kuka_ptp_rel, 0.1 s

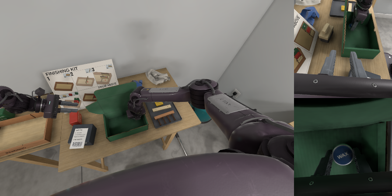R joints 62 15 -98 69 -56 -29 134, 506 -39 827, 21 1 -98, 7 -100 1, 41. L joints 65 58 -79 65 -63 47 14, 539 273 1020, 6 -82 -57, -100 -7 0, 28. Torso joints 865. Camera 128 -16 1566, 56 -15 -81, -25 -97 0

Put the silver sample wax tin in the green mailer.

R: PTP_REL {A1 0.11, A2 0.07, A3 -0.59, A4 0.14, A5 0.69, A6 0.18, A7 0.09}
R: GRIP(56.4)
